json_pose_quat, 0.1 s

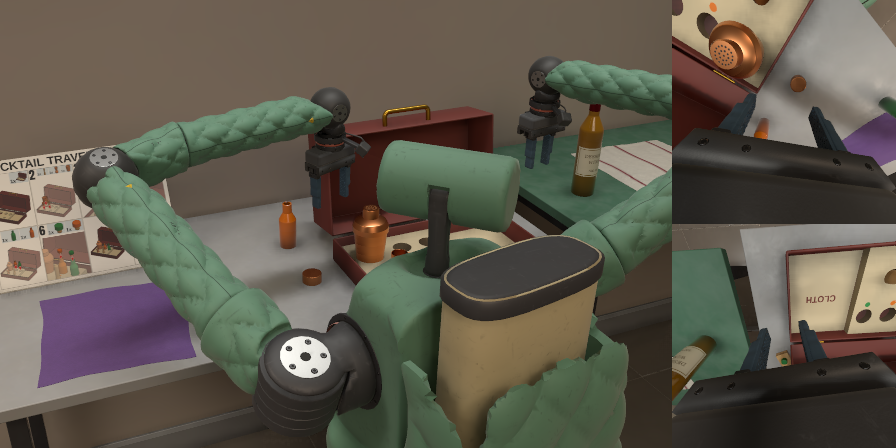R 453 -635 240, 0 0 -100, 0 100 0, 40. L 601 -146 210, 0 -1 -100, -21 98 -1, 74. Base. Camera -773 709 956, 75 -48 -45, -53 -84 0
{"right": {"position": [0.453, -0.635, 0.240], "rotation": [0.001, 0.000, 1.000, 0.001], "gripper": 0.040}, "left": {"position": [0.601, -0.146, 0.210], "rotation": [0.001, -0.106, 0.994, -0.004], "gripper": 0.074}, "base": [0.000, 0.000, 0.000]}

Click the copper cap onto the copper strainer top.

{"right": {"position": [0.453, -0.636, 0.240]}, "left": {"position": [0.605, -0.123, 0.169], "rotation": [0.000, -0.106, 0.994, -0.002]}}
